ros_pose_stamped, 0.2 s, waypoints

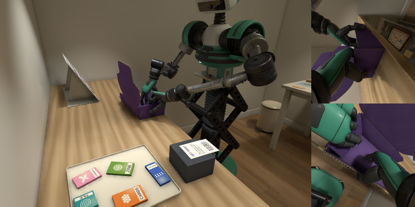R 410 -65 37, -33 -3 -94, 94 6 -33, 69, tips 20 25 126, 21 105 125, 5 113 123, -12 107 121, -28 103 103. L 487 53 45, 70 -18 -69, 11 98 -15, 28, tips 17 -30 123, 24 -76 125, 7 -70 125, -10 -43 56, -22 -42 51. Base. Camera 857 893 475, -40 -83 -39, -90 43 1
right_pose: {position: {x: 0.4097, y: -0.0650, z: 0.0369}, orientation: {x: -0.676, y: -0.718, z: 0.124, w: 0.111}}
right_gripper: {position: 0.0692}
right_thumb: {thumb_x: 0.0203, thumb_y: 0.0248, thumb_z: 0.1256}
right_index: {index_x: 0.0213, index_y: 0.1045, index_z: 0.1246}
right_middle: {middle_x: 0.0045, middle_y: 0.1135, middle_z: 0.1234}
right_ring: {ring_x: -0.0125, ring_y: 0.1068, ring_z: 0.1212}
right_little: {little_x: -0.0279, little_y: 0.1033, little_z: 0.1028}
left_pose: {position: {x: 0.4869, y: 0.0530, z: 0.0446}, orientation: {x: 0.023, y: 0.919, z: -0.090, w: 0.383}}
left_gripper: {position: 0.0284}
left_thumb: {thumb_x: 0.0166, thumb_y: -0.0296, thumb_z: 0.1225}
left_index: {index_x: 0.0238, index_y: -0.0763, index_z: 0.1252}
left_middle: {middle_x: 0.0071, middle_y: -0.0698, middle_z: 0.1251}
left_ring: {ring_x: -0.0102, ring_y: -0.0428, ring_z: 0.0559}
left_little: {little_x: -0.0219, little_y: -0.0422, little_z: 0.0508}
base: {forward: 0.0000, left: 0.0000, turn_left: 0.000}

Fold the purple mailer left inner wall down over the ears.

right_pose: {position: {x: 0.4084, y: -0.0668, z: 0.0333}, orientation: {x: -0.674, y: -0.716, z: 0.137, w: 0.123}}
right_gripper: {position: 0.0655}
right_thumb: {thumb_x: 0.0198, thumb_y: 0.0273, thumb_z: 0.1256}
right_index: {index_x: 0.0213, index_y: 0.1062, index_z: 0.1239}
right_middle: {middle_x: 0.0047, middle_y: 0.1128, middle_z: 0.1245}
right_ring: {ring_x: -0.0124, ring_y: 0.1065, ring_z: 0.1217}
right_little: {little_x: -0.0282, little_y: 0.1045, little_z: 0.1018}
left_pose: {position: {x: 0.4869, y: 0.0512, z: 0.0435}, orientation: {x: 0.026, y: 0.924, z: -0.093, w: 0.369}}
left_gripper: {position: 0.0138}
left_thumb: {thumb_x: 0.0151, thumb_y: -0.0436, thumb_z: 0.1180}
left_index: {index_x: 0.0233, index_y: -0.0662, index_z: 0.1232}
left_middle: {middle_x: 0.0061, middle_y: -0.0583, middle_z: 0.1206}
left_ring: {ring_x: -0.0104, ring_y: -0.0433, ring_z: 0.0563}
left_little: {little_x: -0.0215, little_y: -0.0423, little_z: 0.0508}
